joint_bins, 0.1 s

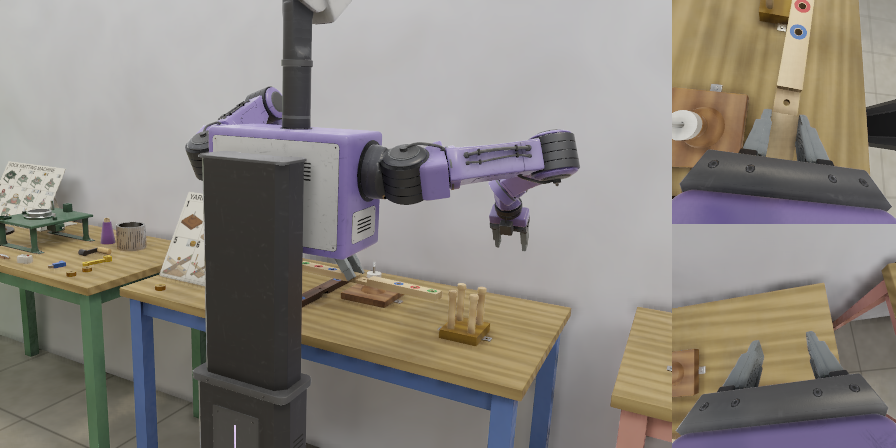R joints 115 64 49 102 57 49 35, 612 -350 227, 57 1 -82, 1 -100 0, 61. L joints 117 8 18 102 49 -30 55, 451 47 115, -7 -59 -80, -99 11 0, 35. Torso joints 832. Base. Camera -1079 -696 636, 86 46 -22, 47 -88 3

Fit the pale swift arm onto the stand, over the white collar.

128 128 128 128 128 128 128 165 128 127 124 115 128 115 141 69 128 128 128 128
